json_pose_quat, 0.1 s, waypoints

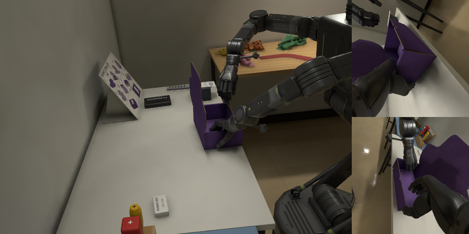R 462 -127 940, 2 2 -100, 52 86 2, 49, tips 15 15 124, 21 79 125, 4 79 125, -12 80 121, -28 82 109. L 565 101 823, 53 3 -85, -6 100 0, 4, tips 15 -39 123, 21 -57 124, 4 -57 124, -12 -57 121, -27 -57 109. Base. Camera 725 1232 1546, 0 -89 -45, -99 5 -10
{"right": {"position": [0.462, -0.127, 0.940], "rotation": [0.008, 0.269, 0.963, 0.010], "gripper": 0.049, "thumb": [0.015, 0.015, 0.124], "index": [0.021, 0.079, 0.125], "middle": [0.004, 0.079, 0.125], "ring": [-0.012, 0.080, 0.121], "little": [-0.028, 0.082, 0.109]}, "left": {"position": [0.565, 0.101, 0.823], "rotation": [0.273, -0.031, 0.961, 0.009], "gripper": 0.004, "thumb": [0.015, -0.039, 0.123], "index": [0.021, -0.057, 0.124], "middle": [0.004, -0.057, 0.124], "ring": [-0.012, -0.057, 0.121], "little": [-0.027, -0.057, 0.109]}, "base": [0.000, 0.000, 0.000]}

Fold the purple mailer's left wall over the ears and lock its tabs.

{"right": {"position": [0.450, -0.147, 0.945], "rotation": [0.008, 0.309, 0.951, 0.013], "gripper": 0.050, "index": [0.021, 0.079, 0.126], "little": [-0.027, 0.082, 0.109]}, "left": {"position": [0.586, 0.102, 0.826], "rotation": [0.275, -0.035, 0.961, 0.010], "gripper": 0.000, "thumb": [0.019, -0.069, 0.107], "index": [0.020, -0.044, 0.118], "middle": [0.004, -0.050, 0.121], "ring": [-0.012, -0.053, 0.119]}}
